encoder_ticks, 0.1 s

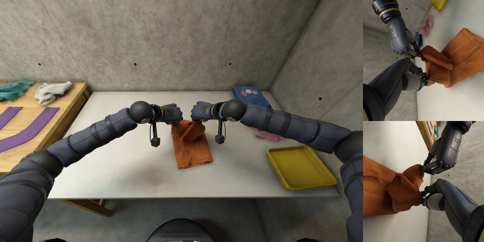R joints 67 44 -81 109 47 -44 -8, 569 -84 159, 50 -9 -86, 28 96 7, 0, tips 14 49 124, 24 58 127, 4 46 125, -12 47 121, -27 49 109. L joints 50 34 -61 110 42 -58 -15, 552 37 159, 47 7 -88, -28 96 -7, 0, tips 13 -43 124, 23 -52 126, 6 -48 126, -13 -46 122, -27 -49 109. Torso joints 719. Base. Head 0 49. Camera 128 0 647, 66 0 -75, 0 -100 0
2807,2549,1127,3288,2588,1549,1954,0,14,49,124,24,58,127,4,46,125,-12,47,121,-27,49,109,2622,2429,1354,3297,2531,1383,1875,0,13,-43,124,23,-52,126,6,-48,126,-13,-46,122,-27,-49,109,719,0,0,2048,2048,2602

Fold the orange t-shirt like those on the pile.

2800,2558,1127,3299,2578,1555,1954,0,20,83,104,19,33,115,5,37,119,-12,47,121,-27,49,109,2611,2431,1352,3310,2510,1385,1884,0,20,-80,103,18,-29,115,5,-37,119,-13,-46,122,-27,-49,109,718,0,0,2048,2048,2602
